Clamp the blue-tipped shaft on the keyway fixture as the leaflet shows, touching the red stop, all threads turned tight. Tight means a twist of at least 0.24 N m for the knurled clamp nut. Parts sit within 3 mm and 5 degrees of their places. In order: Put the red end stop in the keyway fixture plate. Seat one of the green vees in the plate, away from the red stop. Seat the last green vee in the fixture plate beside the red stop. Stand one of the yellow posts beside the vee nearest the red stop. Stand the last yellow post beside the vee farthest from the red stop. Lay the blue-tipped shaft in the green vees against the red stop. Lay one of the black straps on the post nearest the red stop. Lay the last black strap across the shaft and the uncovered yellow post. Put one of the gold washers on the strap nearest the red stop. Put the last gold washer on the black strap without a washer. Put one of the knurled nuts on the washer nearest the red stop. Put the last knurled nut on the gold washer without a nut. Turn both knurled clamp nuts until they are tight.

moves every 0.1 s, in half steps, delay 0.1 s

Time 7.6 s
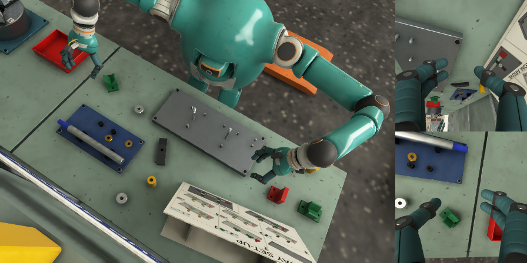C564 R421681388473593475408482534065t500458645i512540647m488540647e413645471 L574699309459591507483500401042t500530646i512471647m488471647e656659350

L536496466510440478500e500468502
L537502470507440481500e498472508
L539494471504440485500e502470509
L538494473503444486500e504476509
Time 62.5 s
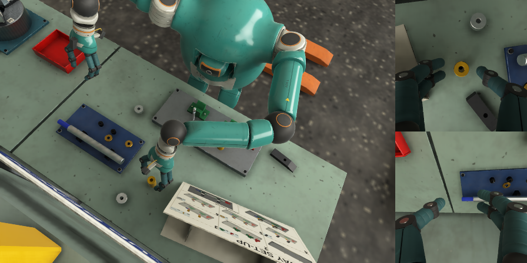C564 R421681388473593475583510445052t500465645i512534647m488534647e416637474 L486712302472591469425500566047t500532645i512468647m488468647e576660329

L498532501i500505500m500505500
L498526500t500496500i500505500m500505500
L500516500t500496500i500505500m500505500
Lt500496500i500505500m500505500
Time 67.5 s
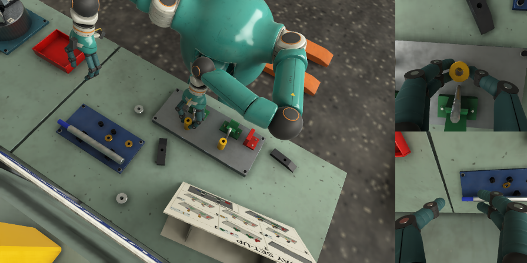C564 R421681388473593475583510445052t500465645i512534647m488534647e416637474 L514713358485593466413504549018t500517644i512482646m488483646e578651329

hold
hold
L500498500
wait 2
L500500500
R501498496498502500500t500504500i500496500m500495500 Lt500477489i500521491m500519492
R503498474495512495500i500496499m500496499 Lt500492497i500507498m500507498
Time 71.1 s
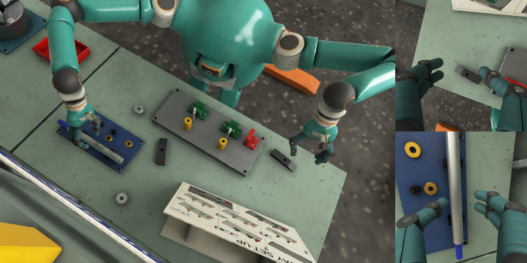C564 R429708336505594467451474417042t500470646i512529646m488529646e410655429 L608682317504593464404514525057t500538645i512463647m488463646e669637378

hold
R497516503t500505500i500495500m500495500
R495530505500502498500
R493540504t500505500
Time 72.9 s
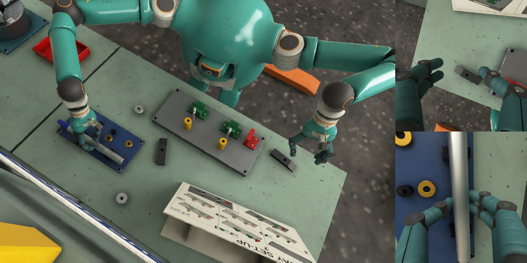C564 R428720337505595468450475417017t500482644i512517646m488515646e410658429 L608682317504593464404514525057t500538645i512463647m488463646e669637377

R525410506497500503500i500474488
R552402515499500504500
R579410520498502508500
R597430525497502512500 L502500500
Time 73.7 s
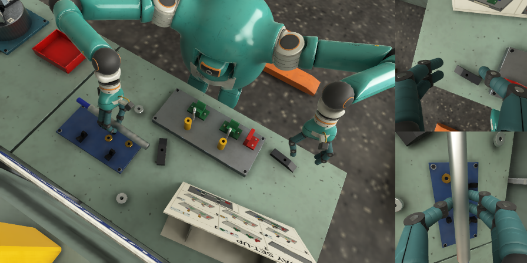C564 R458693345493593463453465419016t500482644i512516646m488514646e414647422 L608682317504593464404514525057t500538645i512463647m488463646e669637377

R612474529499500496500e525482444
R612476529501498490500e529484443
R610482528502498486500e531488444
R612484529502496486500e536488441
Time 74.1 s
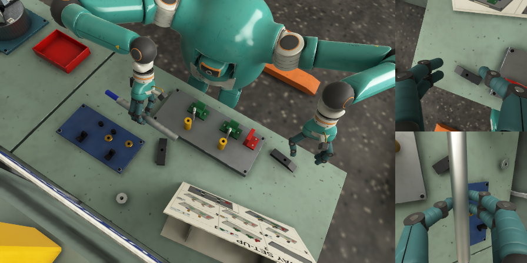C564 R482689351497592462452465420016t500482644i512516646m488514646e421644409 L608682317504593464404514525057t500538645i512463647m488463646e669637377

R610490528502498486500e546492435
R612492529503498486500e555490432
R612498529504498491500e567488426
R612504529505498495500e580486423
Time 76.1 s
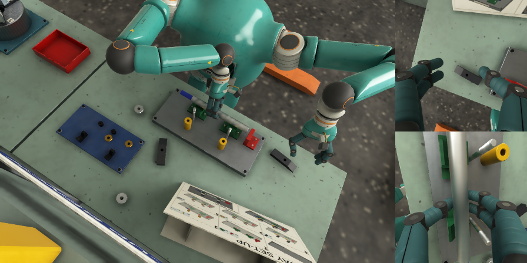C564 R540706366504594466451473417016t500482644i512516646m488514646e464646374 L608682317504593464404514525057t500538645i512463647m488463646e669637377

R500506502
R500504502
R500504502
R500506500
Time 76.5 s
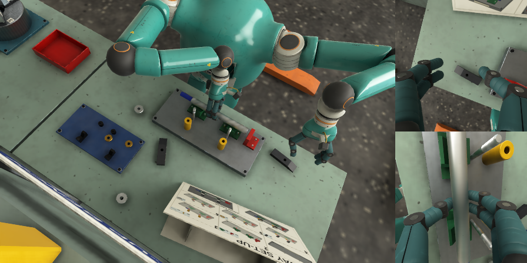C564 R540708366504594467451473417016t500482644i512516646m488514646e464648373 L608682317504593464404514525057t500538645i512463647m488463646e669637378

R502506500
R502504500
R504500501
R504498499
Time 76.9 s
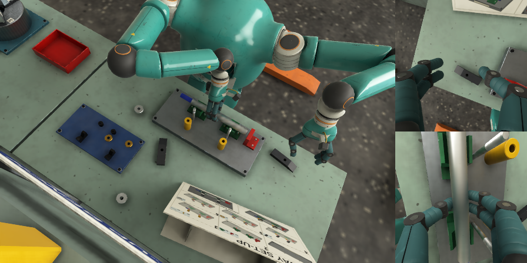C564 R540711366504594467451473417016t500482644i512516646m488514646e464649373 L608682317504593464404514525057t500538645i512463647m488463646e669637378

R507496498
R505494497
R505494497
R504494499
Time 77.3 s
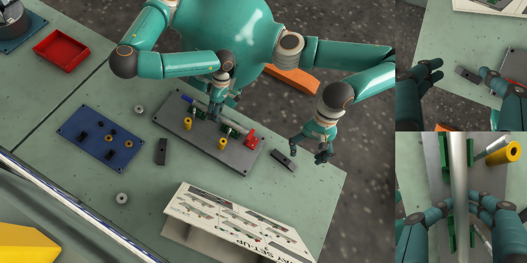C564 R541711365504594467451473417016t500482644i512516646m488514646e465649372 L608682317504593464404514525057t500538645i512463647m488463646e669637377

R504494499
R504494499
R506494500
R507494498
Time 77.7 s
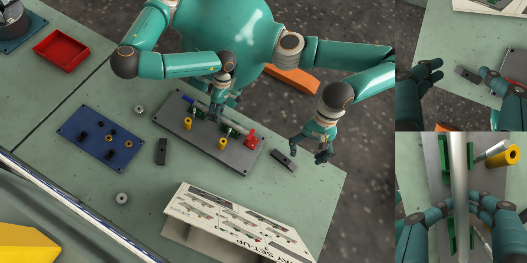C564 R542711365504594467451473417016t500482644i512516646m488514646e466649372 L608682317504593464404514525057t500538645i512463647m488463646e669637377

R500494502
R500494502
hold
hold
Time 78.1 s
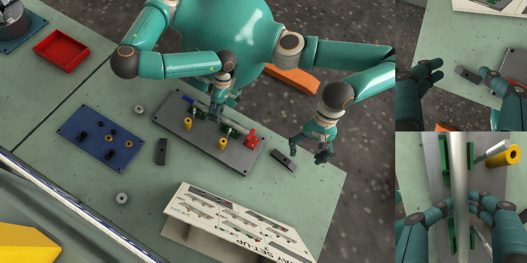C564 R542711365504594467451473417016t500482644i512516646m488514646e466649372 L608682317504593464404514525057t500538645i512463647m488463646e669637377

hold
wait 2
R502494499
R504496499
R504498499
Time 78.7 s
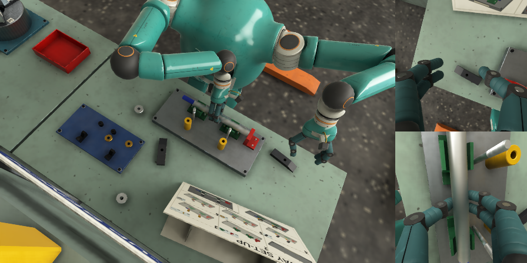C564 R542711365504594467451473417016t500482644i512516646m488514646e466649372 L608682317504593464404514525057t500538645i512463647m488463646e669637377

R505498497
hold
hold
R502494500
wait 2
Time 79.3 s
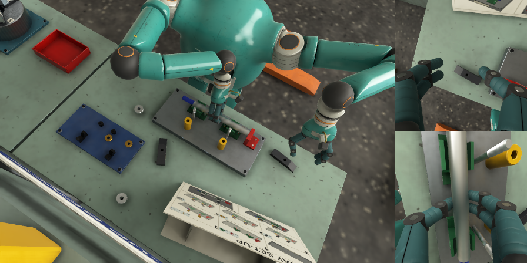C564 R542711365504594467451473417016t500482644i512516646m488514646e466650372 L608682317504593464404514525057t500538645i512463647m488463646e669637377

hold
R500494502
hold
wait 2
R500500500t500522490i500481492m500483493 L500506508501512494500
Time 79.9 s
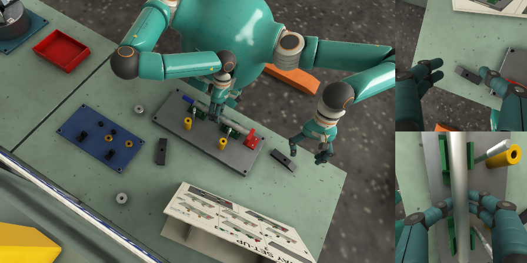C564 R542711365504594467451473417016t500482644i512516646m488514646e466650372 L608682317504593464404514525057t500538645i512463647m488463646e669637377

Rt500507498i500494498m500495498 L500516515505526489500
Rt500499500i500501500m500501500 L502524517506538485500
R502492500t500498500i500502500m500502500 L502530517506546483500
R504470501t500497500i500503500m500503500 L502532515503552482500
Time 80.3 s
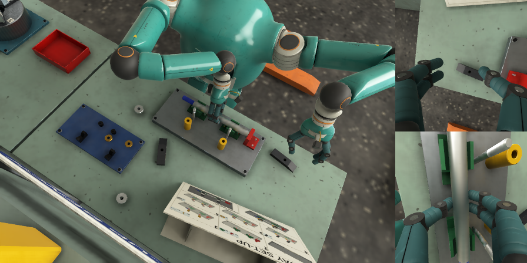C564 R542712365504594467451473417020t500480645i512518647m488516646e466650372 L608686320505594466413521545057t500538645i512463647m488463646e669636379

R500444500t500497500i500505500m500504500 L502530515501554482500
R474422504500508498500t500487500i500513500m500515500 L500528515499554481500
R444416510501516496500t500485500i500516500m500517500 L499526510501552482500
R415426515502524492500t500488500m500514500 L499526510503552480500
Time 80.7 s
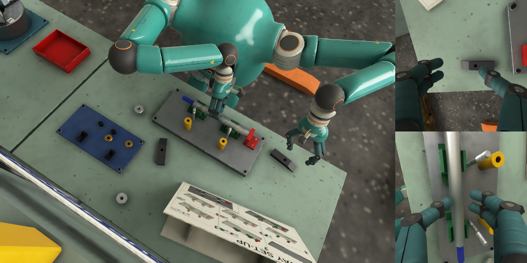C564 R539699365504594466447474419038t500471645i512526647m488525647e460641376 L609692323504593465440531574057t500538645i512463647m488463646e670636382

R398442519502528490500t500495500 L499526510503552480500
R389456523502530486500e382488579 L499524510503552482500
R386460524502534484500e380492595 L501524511503554482500
R386466524502538486500e394494607 L499524510501554480500
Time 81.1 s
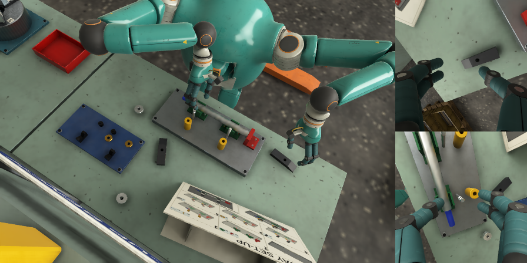C564 R517686370506594466430480432055t500463645i512536647m488535647e436638392 L609698325504594465478535591057t500538645i512463647m488463646e670635383

R387468522501540490500 L502526509503552480500
R385472522501542496500 L500526506511550480500
R387474522500542500500 L501526504520548480500
R385476522502544500500 L499526504525546482500
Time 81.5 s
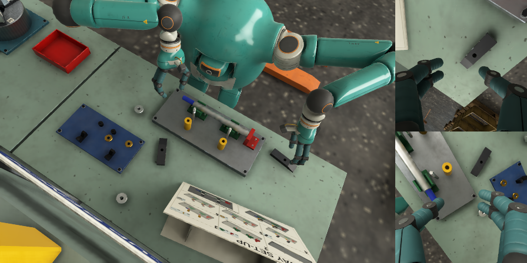C564 R493680374502594465411486456055t500463645i512536647m488535647e418637417 L609703327505595469519530594057t500538645i512463647m488463646e669636380

R385478522501546502500 L501526504527544482500
R384482524501546502500 L501528504526544486500
R384484524501544502500 L499530504524544488500
R384488524503542505500 L500528502517536492500
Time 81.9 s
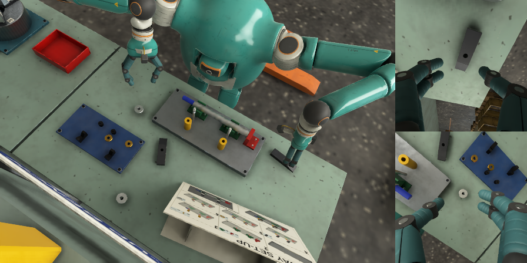C564 R468675379491594467402486487055t500463645i512536647m488535647e412637442 L609710328509599486551508586057t500538645i512463647m488463646e667639372

R385492522502542507500 L500524502512526495500
R383496521500538506500
R385502522500536506500 L500504500
R389514523499530504500
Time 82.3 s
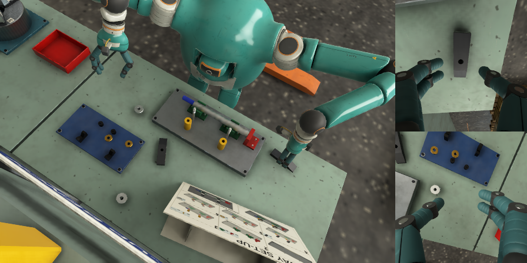C564 R442674384479594473403483516055t500463645i512536647m488535647e413637461 L609714328511599492564500577057t500538645i512463647m488463646e666641369

R396524521498526501500
R426532516496518501500
R459536508496512501500 L500500500500502500500
R485524502
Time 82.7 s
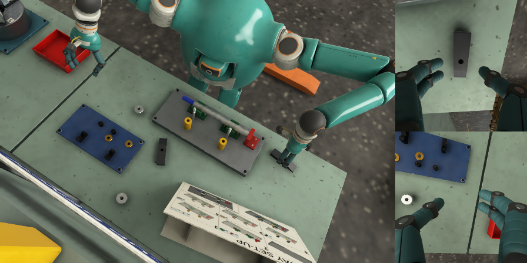C564 R423680388474593475407483532055t500463645i512536647m488535647e416636474 L609714328511599491564500577057t500538645i512463647m488463646e666641369

hold
hold
hold
hold
L498522500500498500500t500496500i500504500m500504500
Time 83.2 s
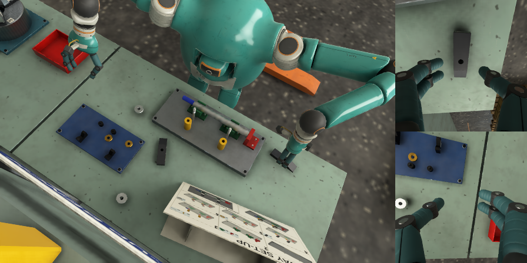C564 R422682388473593475408483534055t500463645i512536647m488535647e416636474 L609714328511599491565500576057t500538645i512463647m488463646e666641369

R500500500 L498546500t500495500i500505500m500505500
L498552500t500495500i500505500
L500544500t500495500i500505500m500505500
L500526502t500495500i500505500m500505500
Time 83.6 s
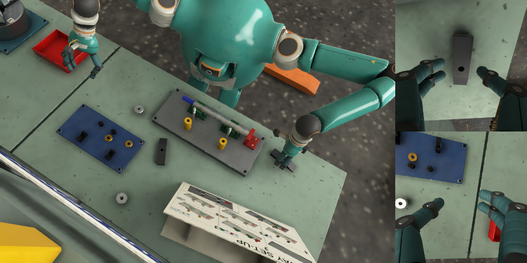C564 R422682388473593475408483534055t500463645i512536647m488535647e417636474 L609722328511599492564500577049t500533645i512468647m488467646e665643366

Lt500495500i500505500m500505500
Lt500495500m500505500
Lt500495500i500504500m500505500
L503506503500500498500t500495500i500504500m500505500
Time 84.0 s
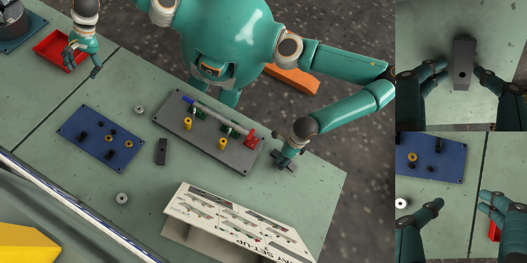C564 R422682388473593475408483534055t500463645i512536647m488535647e416636474 L608724328510599491564501577038t500527645i512471646m488473646e665643366

Lt500495500m500505500
Lt500501500m500505500
Li500499500m500505500
Lt500502500m500505500
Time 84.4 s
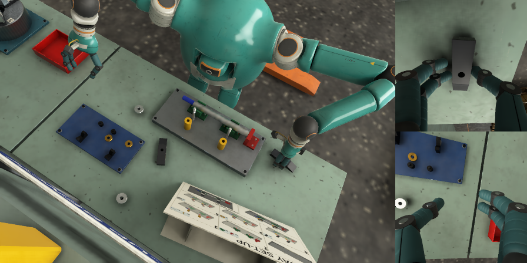C564 R422682388473593475408483534055t500463645i512536647m488535647e416636474 L608724328510599490564501577033t500525646i512471646m488478647e665643366

L501504502t500492498i500504500m500504499
Lt500479493i500514497m500513495
Lt500468485i500524493m500522490
L502498500t500468484i500524493m500527488
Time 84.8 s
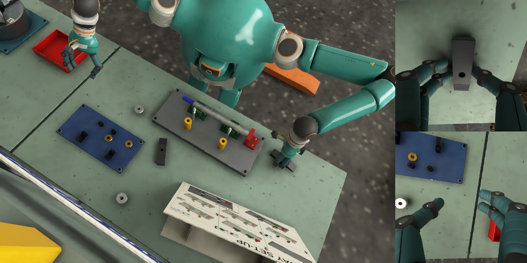C564 R422682388473593475408483534055t500463645i512536647m488535647e416636474 L608724328511599490564501577025t500521645i512477645m488480646e665644366

L500472500500496500500t500469484i500519494m500530487
L498438500500490502500t500471486i500517495m500528488
L491408504493476504500t500471485i500518494m500529487
L482390508486462507500t500470484i500519493m500530486
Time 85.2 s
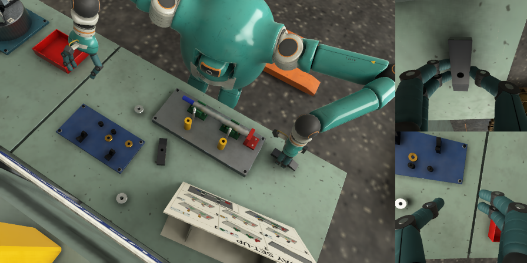C564 R422682388473593475408483534055t500463645i512536647m488535647e417636474 L608716328510599491559502580024t500520644i512478645m488480646e666641369

L472396511478456513500
L465414514472456520500
L463436515472460522500e508494518
Re497506497 L463448515476464523500e501498511
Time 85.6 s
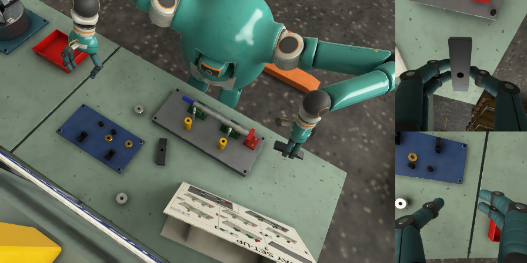C564 R422682388473593475408483534055t500463645i512536647m488535647e416636474 L602696331504597475530522593024t500520644i512478645m488480646e668637375

L455450515483460525500e494500490
L446450519495452526500
L435446518501448527500
L430454521505448528500
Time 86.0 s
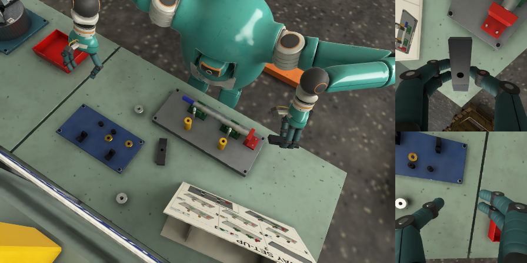C564 R422682388473593475408483534055t500463645i512536647m488535647e416637474 L591685334496594466495534594024t500520644i512478645m488480646e664637368

L426462522507446529500e448510421
L424472524509446527500
L426482524518450519500
L429488519529454507500e409498421
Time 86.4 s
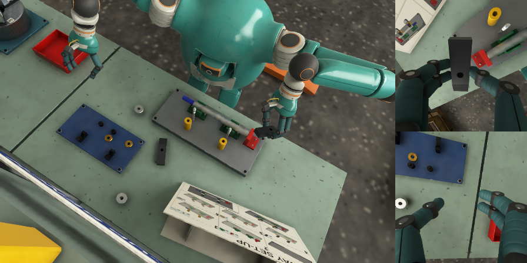C564 R422682388473593475408482534055t500463645i512536647m488535647e416637474 L575678339490595469454523586024t500520644i512478645m488480646e651639350

L430498517538456495500e397494426
L432508515541458486500
L434528516537460483500
L436552516530458481500
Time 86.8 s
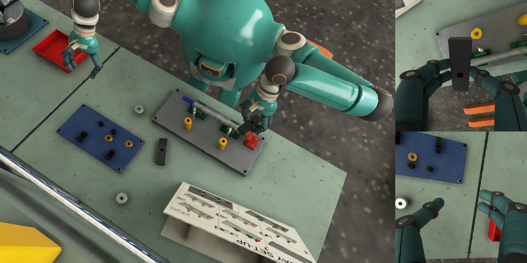C564 R422682388473593475408482534055t500463645i512536647m488535647e416637474 L560679343501600495429504571024t500520644i512478645m488480646e629640336

L450564516520462485500
L473560509510472492500
L491542504505484497500
L498518501
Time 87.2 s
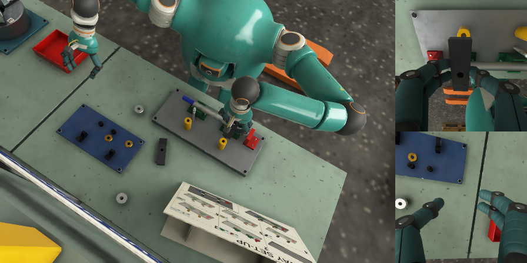C564 R422682388473593475408483534055t500463645i512536647m488535647e416637474 L551692346510599510415503552024t500520644i512478645m488480646e619646331

L500502500500498500500
hold
hold
L498500500500502502500
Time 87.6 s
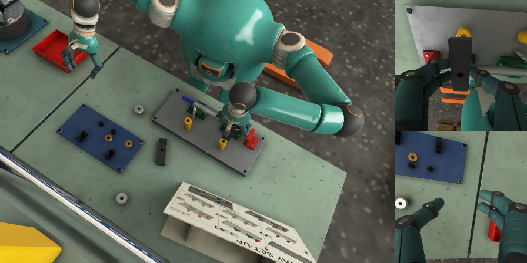C564 R422682388473593475408483534055t500463645i512536647m488535647e416637474 L551693346510599511414503550024t500520644i512478645m488480646e619646331

L497504497502506500500
L495506497502510500500
L497508497
L498508500
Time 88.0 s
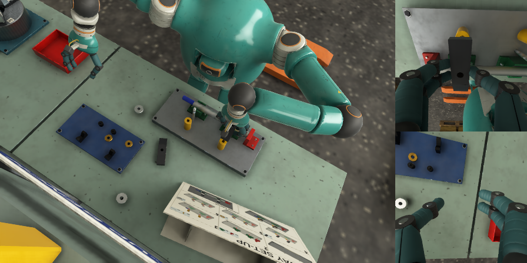C564 R422682388473593475408483534055t500463645i512536647m488535647e416637474 L550695345510599511416502554024t500520644i512478645m488480646e618647330

L500510500
L500510500
L500510500
L500508500
